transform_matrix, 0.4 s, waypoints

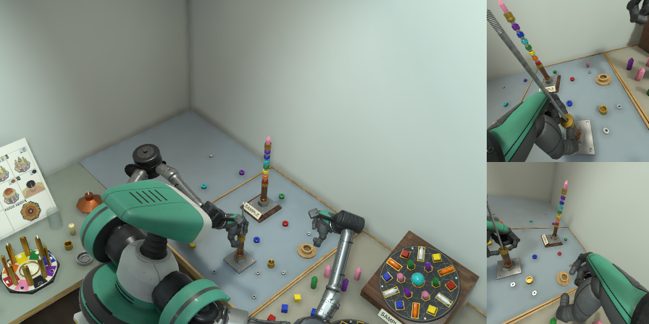R 585 -195 966, -22 22 -95, 70 71 0, 24, tips 17 20 106, 17 74 108, 6 44 74, -10 40 66, -21 40 59. L 460 4 867, 10 -30 -95, -94 -35 2, 13, tips 18 -26 107, 18 -65 108, 6 -43 74, -10 -40 66, -22 -39 59. Base. Camera -414 -885 2257, 54 55 -64, 74 -68 4
right matrix: -0.679 0.700 -0.223 0.585 0.663 0.714 0.224 -0.195 0.316 0.004 -0.949 0.966; gripper: 0.024; thumb: 0.017 0.020 0.106; index: 0.017 0.074 0.108; middle: 0.006 0.044 0.074; ring: -0.010 0.040 0.066; little: -0.021 0.040 0.059
left matrix: 0.338 -0.936 0.098 0.460 -0.886 -0.352 -0.301 0.004 0.316 0.015 -0.949 0.867; gripper: 0.013; thumb: 0.018 -0.026 0.107; index: 0.018 -0.065 0.108; middle: 0.006 -0.043 0.074; ring: -0.010 -0.040 0.066; little: -0.022 -0.039 0.059
base: 0.000 0.000 0.000

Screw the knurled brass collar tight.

right matrix: -0.679 0.700 -0.223 0.585 0.663 0.714 0.224 -0.194 0.316 0.004 -0.949 0.966; gripper: 0.025; thumb: 0.017 0.019 0.107; little: -0.021 0.040 0.060
left matrix: -0.101 -0.994 -0.046 0.459 -0.944 0.110 -0.310 0.003 0.313 0.012 -0.950 0.865; gripper: 0.000; thumb: 0.017 -0.031 0.104; index: 0.018 -0.059 0.105; middle: 0.006 -0.043 0.071; ring: -0.010 -0.040 0.063; little: -0.021 -0.039 0.057
